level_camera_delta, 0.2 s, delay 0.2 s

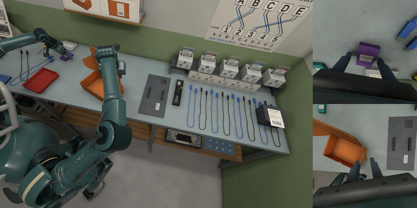R -158 566 496, -3 94 34, 100 1 5, 30. L -593 759 835, 15 94 31, -88 -1 47, 75. Base. Camera 779, 7 86 51, 100 -8 0

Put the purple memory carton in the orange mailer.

L498498499501499501456 B500500500
